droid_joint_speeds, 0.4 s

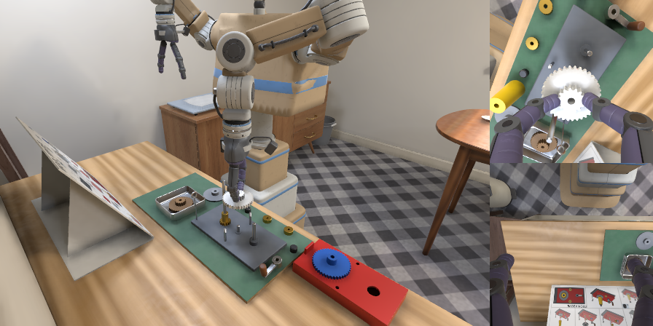R joints 143 21 -103 119 -70 45 101, 288 -153 338, 0 0 -100, 0 100 0, 126, tips 0 -74 146, 0 74 147. L joints 113 38 -125 92 -68 17 -4, 425 337 146, -1 -1 -100, 83 56 -1, 23, tips 0 20 146, 0 -20 146. Torso joints 503. Base. Camera 801 765 522, -60 -65 -47, -73 68 0

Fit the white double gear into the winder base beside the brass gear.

[0.00, 0.00, 0.00, 0.00, 0.00, 0.00, 0.00, 0.00, 0.000, 0.000, 0.000, 0.000, 0.000, 0.000, -0.29, -0.02, -0.03, -0.10, 0.20, -0.19, -0.03, 0.94, 0.000, 0.000, 0.000, 0.000, 0.000, 0.000, 0.000, 0.000, 0.000, 0.000]
